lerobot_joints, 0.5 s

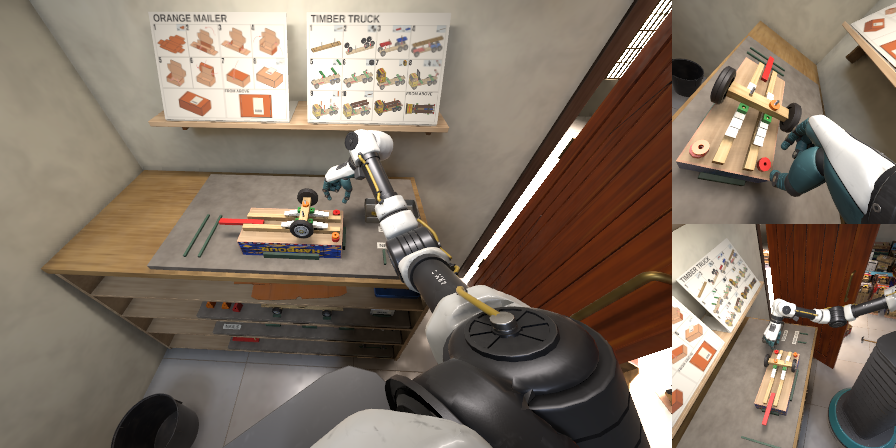R joints 43 29 71 51 -90 -44, 580 -383 169, 0 1 -100, 76 65 0, 21, tips 15 22 124, 15 72 125, 6 43 74, -10 41 66, -21 39 59. Torso joints 445. Base. Head -33 46. Camera 60 -49 689, 59 -37 -72, -54 -84 0
{"j1.pos": 42.7, "j2.pos": 29.1, "j3.pos": 71.3, "j4.pos": 51.1, "j5.pos": -90.2, "j6.pos": -43.9, "grip.pos": 22, "thumb_x.pos": 15.0, "thumb_y.pos": 21.7, "thumb_z.pos": 124.3, "index_x.pos": 15.2, "index_y.pos": 72.2, "index_z.pos": 125.1, "middle_x.pos": 6.1, "middle_y.pos": 43.0, "middle_z.pos": 73.8, "ring_x.pos": -10.1, "ring_y.pos": 40.6, "ring_z.pos": 65.6, "little_x.pos": -21.2, "little_y.pos": 39.0, "little_z.pos": 59.5, "t1.pos": 445.0, "forward.pos": 0.0, "left.pos": 0.0, "turn_left.pos": 0.0, "pan.pos": -32.5, "tilt.pos": 45.9}

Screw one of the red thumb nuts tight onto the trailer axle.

{"j1.pos": 40.6, "j2.pos": 28.2, "j3.pos": 68.2, "j4.pos": 50.6, "j5.pos": -86.0, "j6.pos": -47.0, "grip.pos": 22, "thumb_x.pos": 14.9, "thumb_y.pos": 21.6, "thumb_z.pos": 124.3, "index_x.pos": 15.1, "index_y.pos": 71.9, "index_z.pos": 125.1, "middle_x.pos": 6.1, "middle_y.pos": 43.2, "middle_z.pos": 74.0, "ring_x.pos": -10.1, "ring_y.pos": 40.6, "ring_z.pos": 65.0, "little_x.pos": -20.9, "little_y.pos": 39.0, "little_z.pos": 59.7, "t1.pos": 445.0, "forward.pos": 0.0, "left.pos": 0.2, "turn_left.pos": 0.0, "pan.pos": -32.5, "tilt.pos": 45.8}
